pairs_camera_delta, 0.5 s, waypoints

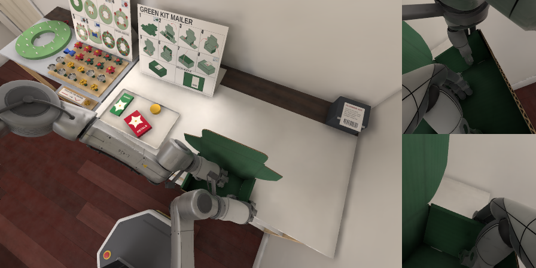R 148 243 650, 29 14 95, 89 33 -32, 22, tips 16 32 133, 25 70 135, 7 69 134, -11 71 131. L 32 179 698, 6 41 91, -97 -19 15, 65, tips 12 -10 134, 24 -92 135, 7 -92 135, -11 -92 131. Base. Camera 728, -4 -41 -91

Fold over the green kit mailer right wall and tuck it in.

R: position x=+6 y=+3 z=-2 rotation rx=+5.3 ry=-10.8 rz=+4.7 grip=-17 thumb thumb_x=-1 thumb_y=+22 thumb_z=-7 index index_x=-1 index_y=-14 index_z=-3 middle middle_x=+0 middle_y=-7 middle_z=-1 ring ring_x=+0 ring_y=-3 ring_z=+0 | L: position x=-1 y=+4 z=+7 rotation rx=-0.4 ry=+0.2 rz=-0.2 grip=+2 thumb thumb_x=+0 thumb_y=+1 thumb_z=+1 middle middle_x=+0 middle_y=-2 middle_z=+1 ring ring_x=+0 ring_y=+0 ring_z=+0 | base forward=+0 left=+0 turn_left=+0.0
